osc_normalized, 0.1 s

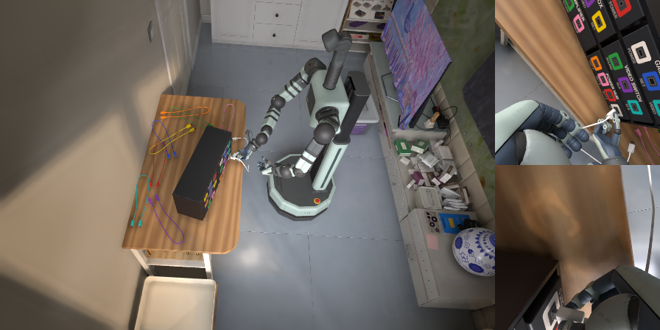R 556 156 45, 94 34 2, -1 10 -99, 0, tips 11 31 104, 15 50 105, 5 38 53, -8 36 47. L 416 306 219, 27 -95 -19, -43 -29 86, 24, tips 12 -21 104, 18 -58 106, 3 -57 105, -10 -58 102. Base. Camera 634 1270 1658, -8 -54 -83, -100 7 5

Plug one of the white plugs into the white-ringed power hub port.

[0.007, -0.005, 0.008, 0.018, -0.009, 0.000, 1.00, 0.000, 0.013, -0.006, 0.000, -0.012, -0.006, 0.000, 0.000, 0.000, 0.000, 0.000, 0.000, 0.000, 0.000, 0.000, 0.000, 0.000, 0.000, 0.42, 0.000, 0.000, 0.000, 0.000, 0.000, 0.000, 0.000, 0.000, 0.000, 0.000, 0.000, 0.000, 0.000, 0.000, 0.000]
